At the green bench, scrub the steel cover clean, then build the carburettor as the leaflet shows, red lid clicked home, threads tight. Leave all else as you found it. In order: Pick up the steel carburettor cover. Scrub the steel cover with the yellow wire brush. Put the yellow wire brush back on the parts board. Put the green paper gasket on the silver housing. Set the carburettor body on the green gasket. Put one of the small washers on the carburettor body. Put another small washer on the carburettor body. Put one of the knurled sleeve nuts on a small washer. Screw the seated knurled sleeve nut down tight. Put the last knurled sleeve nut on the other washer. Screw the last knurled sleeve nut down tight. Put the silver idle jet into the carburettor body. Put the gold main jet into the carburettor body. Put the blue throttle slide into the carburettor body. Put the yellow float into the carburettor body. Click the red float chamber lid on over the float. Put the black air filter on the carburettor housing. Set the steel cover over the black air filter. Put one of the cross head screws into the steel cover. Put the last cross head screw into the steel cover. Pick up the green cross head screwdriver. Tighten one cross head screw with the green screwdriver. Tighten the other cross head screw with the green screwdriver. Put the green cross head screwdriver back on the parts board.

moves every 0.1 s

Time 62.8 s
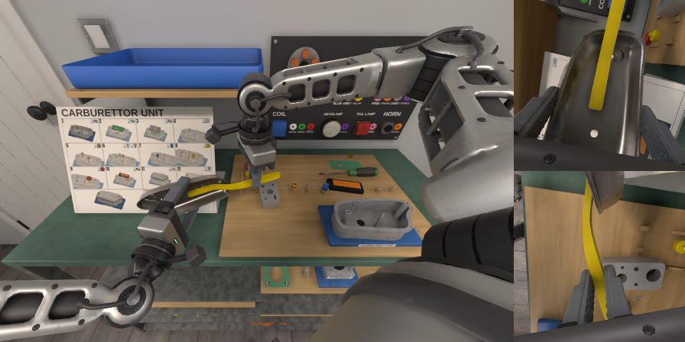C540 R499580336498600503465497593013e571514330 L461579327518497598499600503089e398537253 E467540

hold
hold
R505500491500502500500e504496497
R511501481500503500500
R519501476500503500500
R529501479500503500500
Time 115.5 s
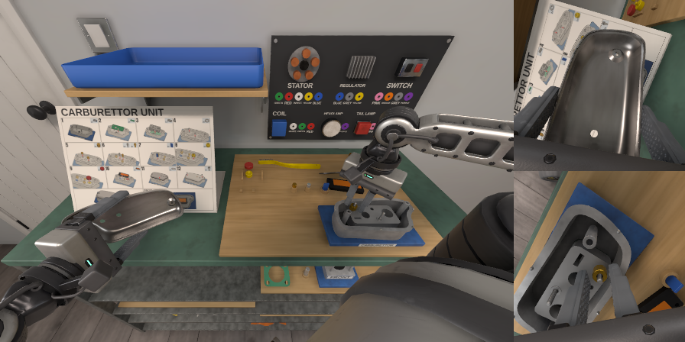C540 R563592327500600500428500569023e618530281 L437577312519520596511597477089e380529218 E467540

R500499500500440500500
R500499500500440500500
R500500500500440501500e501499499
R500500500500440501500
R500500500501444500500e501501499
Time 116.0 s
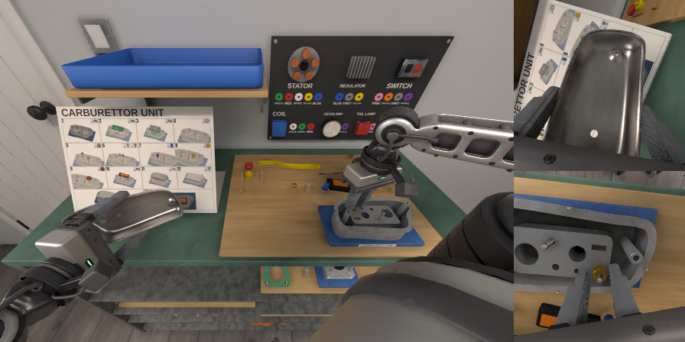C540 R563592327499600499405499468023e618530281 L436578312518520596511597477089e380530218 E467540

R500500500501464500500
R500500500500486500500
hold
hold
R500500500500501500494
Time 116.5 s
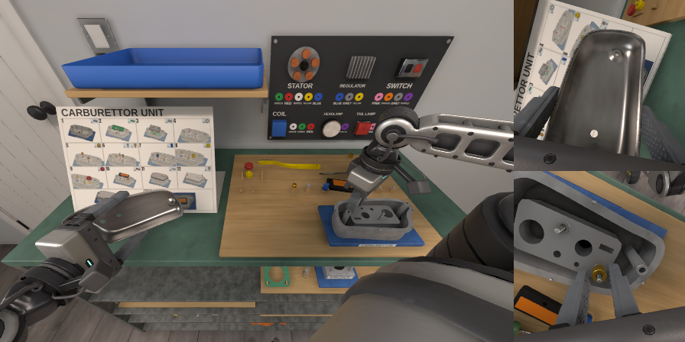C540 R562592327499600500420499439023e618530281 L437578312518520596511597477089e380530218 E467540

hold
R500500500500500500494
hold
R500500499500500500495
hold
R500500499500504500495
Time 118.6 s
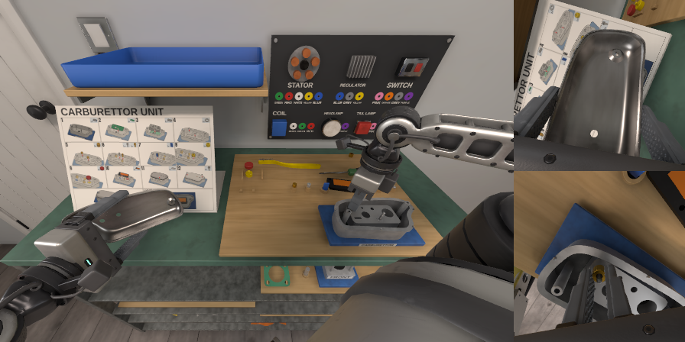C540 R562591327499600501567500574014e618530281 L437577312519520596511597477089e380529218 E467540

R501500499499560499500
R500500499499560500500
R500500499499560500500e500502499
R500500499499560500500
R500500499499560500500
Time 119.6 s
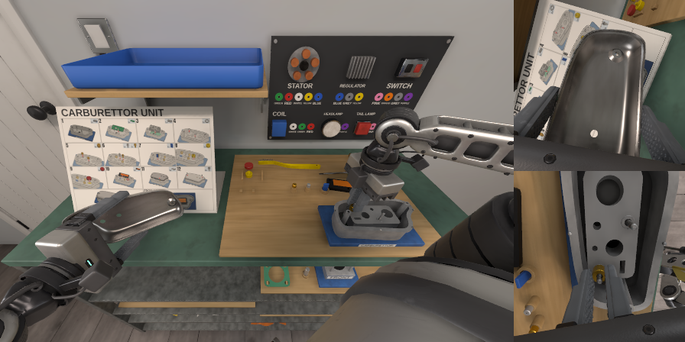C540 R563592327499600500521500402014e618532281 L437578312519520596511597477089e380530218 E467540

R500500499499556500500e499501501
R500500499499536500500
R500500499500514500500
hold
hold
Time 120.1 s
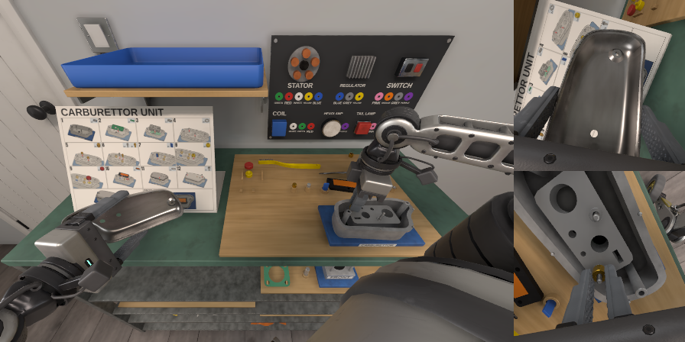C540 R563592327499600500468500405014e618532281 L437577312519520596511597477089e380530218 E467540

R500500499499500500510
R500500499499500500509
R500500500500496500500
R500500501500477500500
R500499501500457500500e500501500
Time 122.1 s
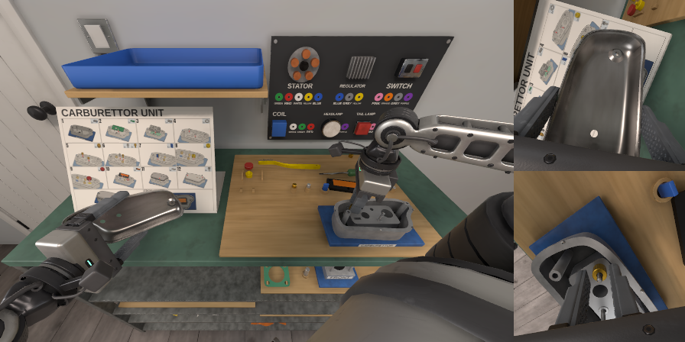C540 R563592327500600500526500597023e618531281 L436578312518520596511597477089e380530218 E467540

R500500500500445501500
R500500500500445501500
R500500500500449500500e501501501
R500500500500468500500
R500500500500488500500
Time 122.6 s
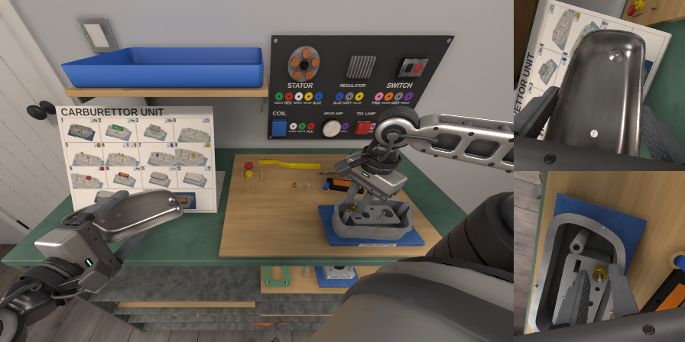C540 R563591327499600500450500586023e618530281 L437577312519520596511597477089e380530218 E467540

hold
R500500500
R500500500500500500477
hold
hold
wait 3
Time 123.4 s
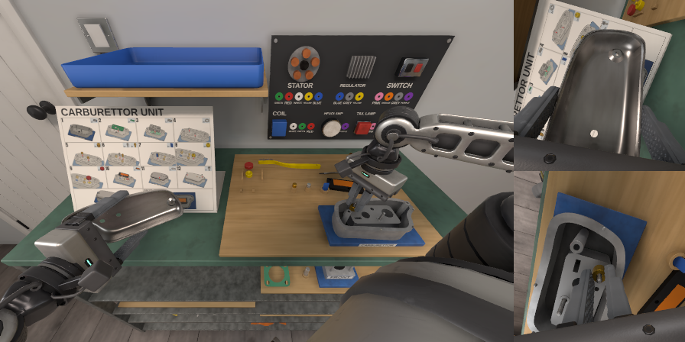C540 R562591327499600500449500586014e618530281 L437577312518520596511597477089e380530218 E467540

R501500500500503500500
R501500500500517500500
R501500500500531500500
R501500500500530500500
R501500499500521499500
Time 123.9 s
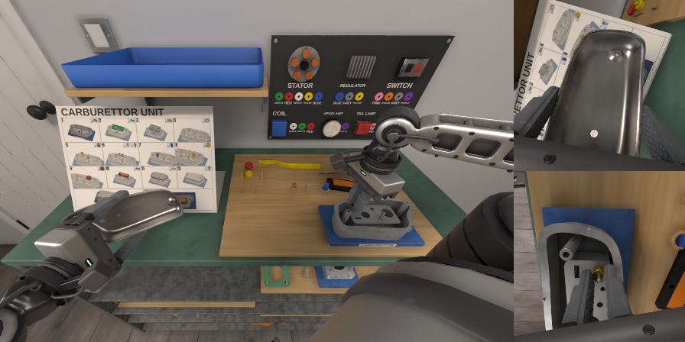C540 R562591327499600500479500598014e618530281 L437577312518520596511597477089e380530218 E467540

R501500499500515499500
R501500499500514500500e500502501
R501500499499515500500
R501500499499515500500
R501500499500514500500
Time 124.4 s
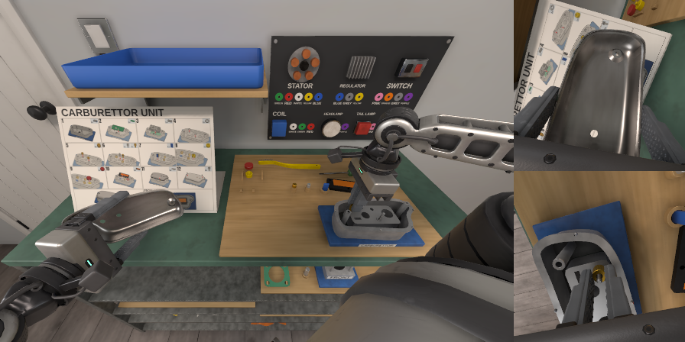C540 R562592327499600500506500600014e618530281 L437578312518520596511597477089e380530218 E467540

R501500499500514500500
R501500499500514499500
R501500499499515499500e500502502
R501500499499515500500
R501500499500516500500
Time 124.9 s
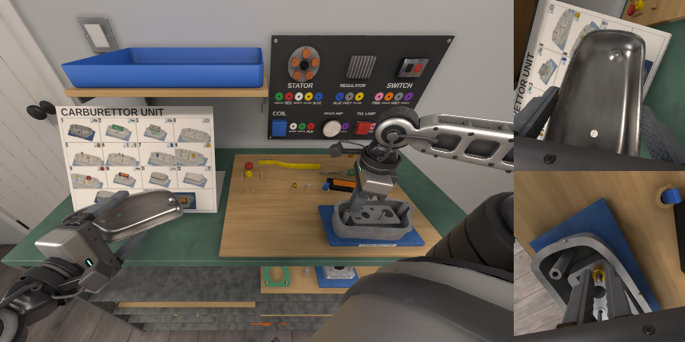C540 R562592327500600500529500596014e618531281 L437578312519520596512597477089e380530218 E467540

R501500499500525500500
R501500499499536500500e500501502
R501500499499542500500
R501500499499541499500
R500500499499531499500e501501501
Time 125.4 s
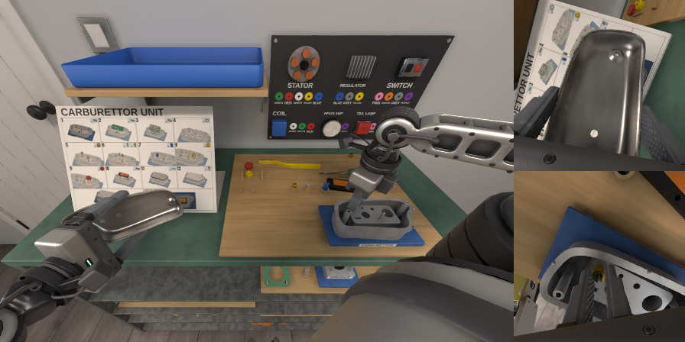C540 R562592327499600500580500560014e618530281 L437577312519520596511597477089e380530218 E467540

R500500499500521500500
R500500499500516500500
R500500499500514500500
R500500499499514500500
R500500499499516500500
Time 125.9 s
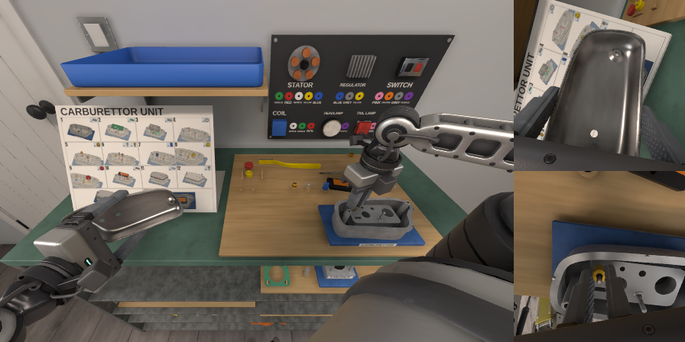C540 R562591327499600500595500533014e618530281 L437577312519520596511597477089e380530218 E467540

R500500499499526500500e500503500 Le499500500
R500500499500536500500
R500500499500541500500
R500500499499540500500
R500500499499531500500
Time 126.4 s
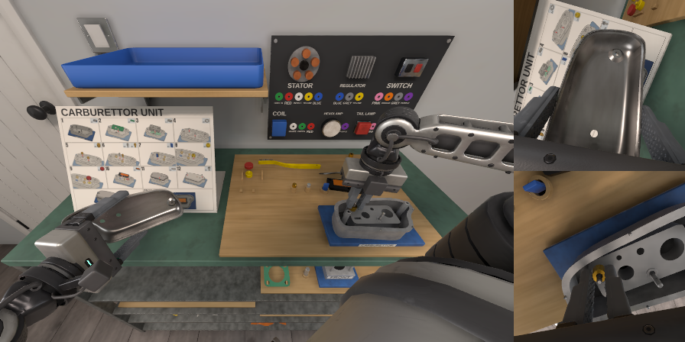C540 R563592327500600500596500473014e618531281 L436577312518520596511597477089e380530218 E467540

R500500499500521500500e499503499
R500500500500497500500
hold
hold
hold
hold
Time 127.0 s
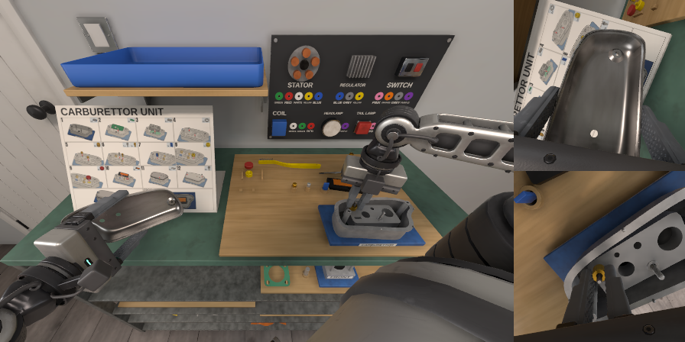C540 R563591327500600500594500465014e618531281 L437577312519520596511597477089e380530218 E467540

R500500500500510500500
R500500500500521499500
R500500500500526499500
R500500500500526500500
R500500500500526500500
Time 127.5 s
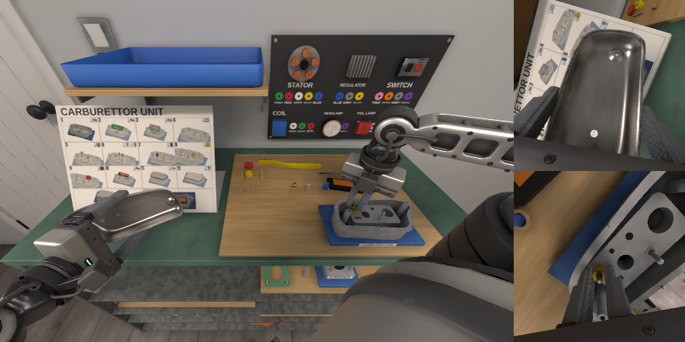C540 R563591327500600500581500441014e618530282 L437577312518520596511597477089e380530218 E467540

R500500500500527500500
R500500500500527500500
R500501500501526500500
R500501500500526500500e501503500
R500500500500524500500
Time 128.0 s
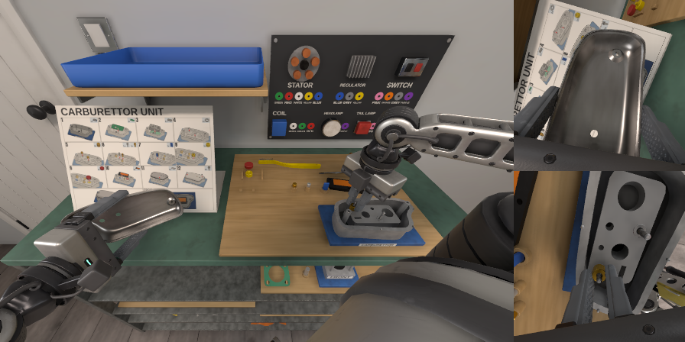C540 R563591327500600500541500409015e618530281 L437577312518520596512597477089e380530218 E467540

R500500500500515500500
R500500500500506500500
hold
hold
R500500500500500500510
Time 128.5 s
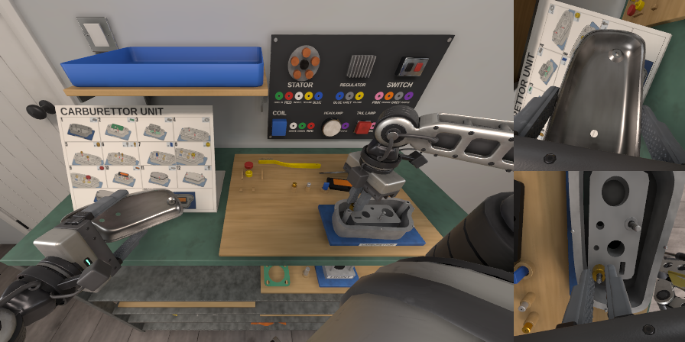C540 R562591327500600500528500404014e618530281 L437577312519520596511597477089e380530218 E467540

hold
hold
hold
R500499500
R500490500
R502481503500498500500
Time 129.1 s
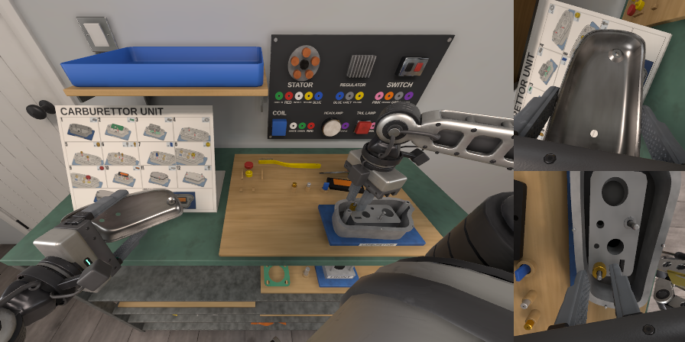C540 R563588328500600500528500404024e618530281 L437577312518520596511597477089e380530218 E467540

R508482517501493498500
R515490534502488496500
R521498548502483494500
R525503556503479493500
R526506559504477493500
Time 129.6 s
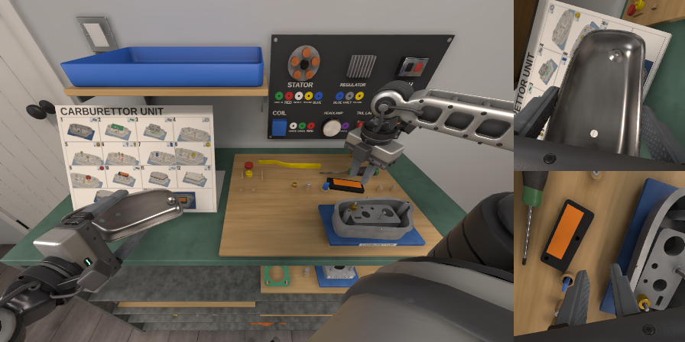C540 R572585349508600505554500416024e615530290 L437577312518520596511597477089e380530218 E467540

R527508560506476494500
R527510561506476494500
R526513561507477494500
R525515560507477494500
R525517560508477495500
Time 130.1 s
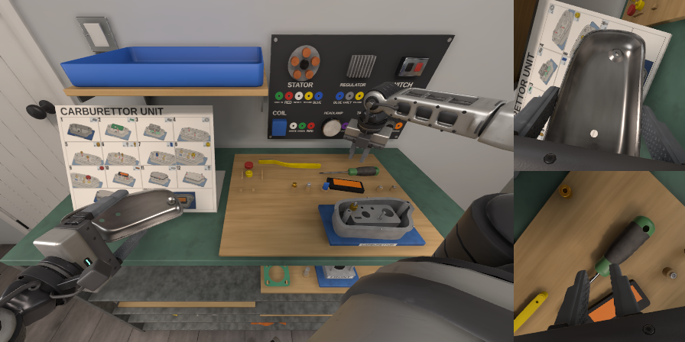C540 R586592381513597519584500445024e608530303 L437577312518520596511597477089e380530218 E467540

R524517558508477496500
R522517554508478496500e482503524
R516513542506483497500e484502520
R511509528505489498500e488501514
R506504515503494499500
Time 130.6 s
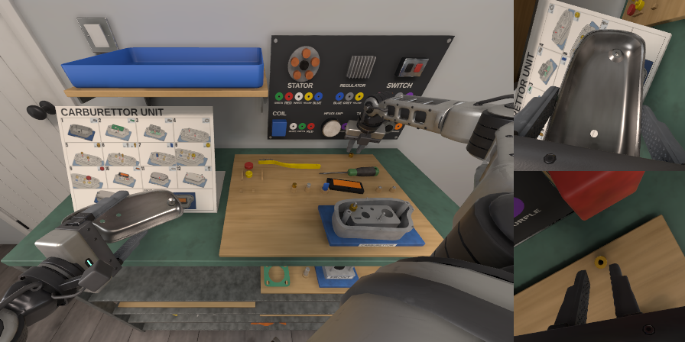C540 R594599402510594532596500473024e599533314 L437577312518520596511597477089e380530218 E467540

R503502507
R501501502501499500500
hold
hold
hold
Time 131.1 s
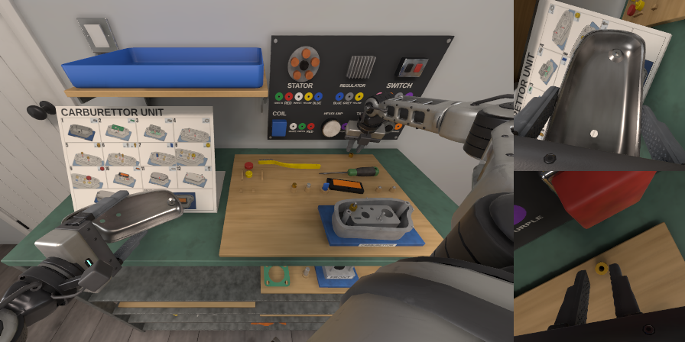C540 R595599403509594533597500474024e599533315 L437577312519520596511597477089e380530218 E467540

R502504502500512500504
R503508503500523500500
R502513503500520500500
R502514501500512500500
R501510500
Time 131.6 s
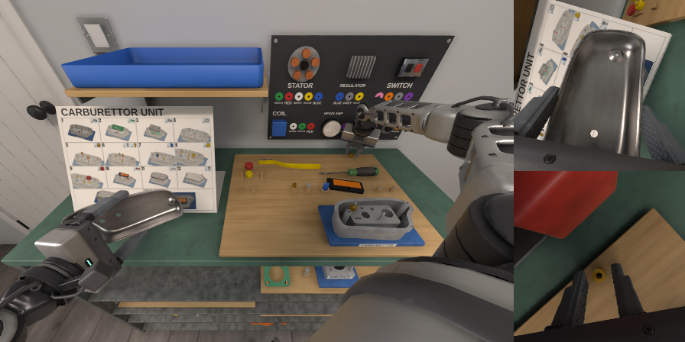C540 R596604404517594530587500451028e595535318 L437577312518520596511597477089e380530218 E467540

hold
R499500500500500500500
hold
hold
R500500500500500500494
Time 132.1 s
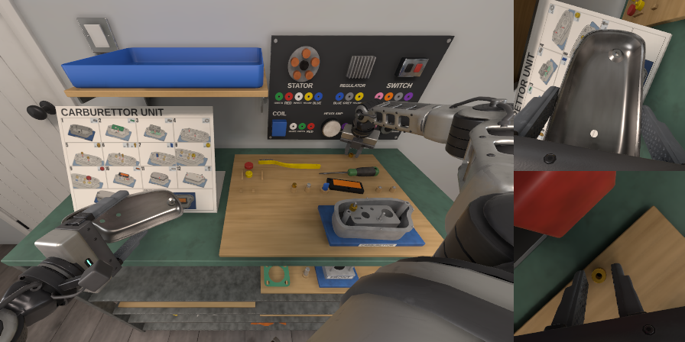C540 R596605404517594530586500449028e594535319 L437577312518520596511597477089e380530218 E467540

hold
hold
R500500500500500500494
hold
R500500500500500500494
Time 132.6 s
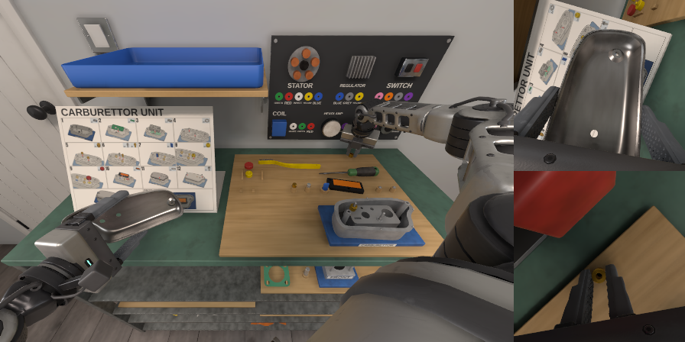C540 R596605404517594530586500449014e594535319 L437577312518520596511597477089e380530218 E467540

hold
hold
R500498500500499500500
R499490499500496500495
R498480496500490501500
R495475486500474501500
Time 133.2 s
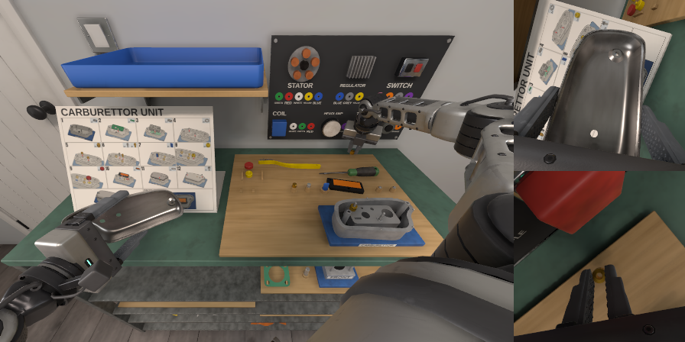C540 R595600403513594531591501460014e596534317 L437577312519520596511597477089e380530218 E467540

R491474476500458501500
R489474468500448501500
R487475465500444501500
R487477462500443500500
R487478460500444500500
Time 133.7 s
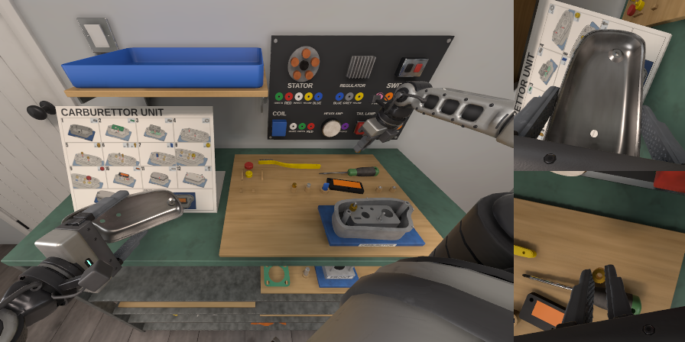C540 R589588388485594531591500542014e610530300 L437577312519520596511597477089e380530218 E467540

R488478458500444501500e510502481 Le499500500
R489480457500443501500e508503486
R490484455499443500500e505502489
R491488453499443500500e504500492
R491493452499443500500e502501493
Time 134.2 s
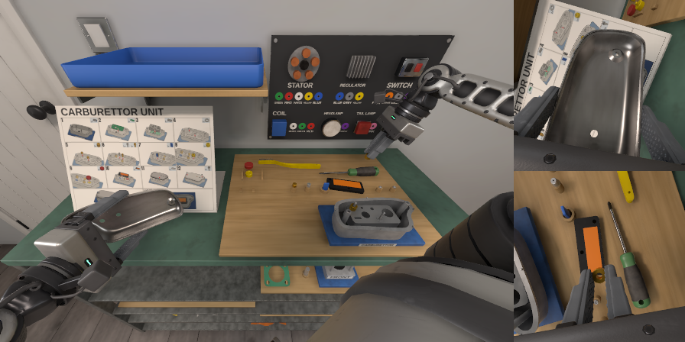C540 R584578362466594500501500600014e614531292 L437577312519520596511597477089e380530218 E467540

R492498452500444501500e502501493
R492502452500444501500e502501493
R492504452499443500500e502501493
R492506453499443500500e502501494
R493507455499444500500e503499493
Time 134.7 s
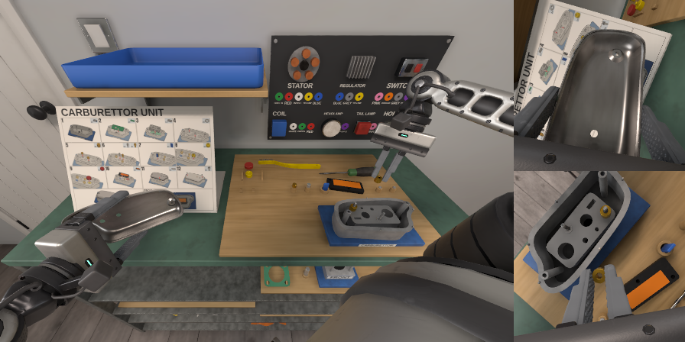C540 R579580338481594471415499552014e616532287 L437577312518520596511597477089e380530218 E467540

R494508456499445500500e502500491
R494508459500447500500e503494491 Le499500500
R495507467500457500500
R497506477499469500500
R498504487499482500500
